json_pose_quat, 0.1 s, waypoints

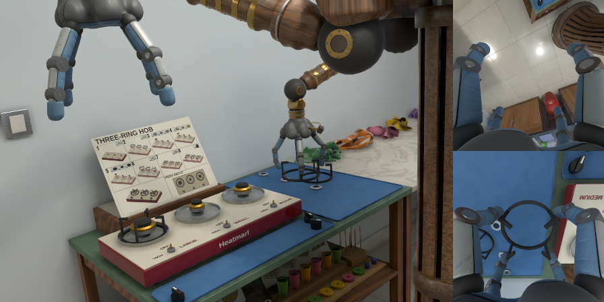R 474 -402 154, 0 -1 -100, 91 42 -1, 139, tips 0 -80 179, 79 0 179, -1 79 179, -79 0 179. L 359 624 582, 0 0 -100, 0 -100 0, 195, tips 0 110 179, 110 0 179, 0 -110 179, -110 0 179. Base. Camera -171 1145 661, 51 -82 -25, -86 -51 -10
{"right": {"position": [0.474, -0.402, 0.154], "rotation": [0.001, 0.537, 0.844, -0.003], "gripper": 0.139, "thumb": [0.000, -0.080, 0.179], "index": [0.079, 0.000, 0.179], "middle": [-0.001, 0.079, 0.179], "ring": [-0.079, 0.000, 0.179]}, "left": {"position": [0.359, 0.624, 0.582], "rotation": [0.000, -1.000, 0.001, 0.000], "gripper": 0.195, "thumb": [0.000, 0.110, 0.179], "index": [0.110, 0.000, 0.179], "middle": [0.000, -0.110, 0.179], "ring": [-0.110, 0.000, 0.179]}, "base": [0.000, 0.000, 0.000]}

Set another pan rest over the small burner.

{"right": {"position": [0.489, -0.376, 0.163], "rotation": [0.000, 0.537, 0.844, -0.001], "gripper": 0.125, "thumb": [0.000, -0.070, 0.179], "index": [0.063, -0.001, 0.179], "middle": [0.000, 0.065, 0.179], "ring": [-0.064, 0.000, 0.179]}, "left": {"position": [0.359, 0.623, 0.581], "rotation": [0.001, -1.000, 0.000, 0.001]}}
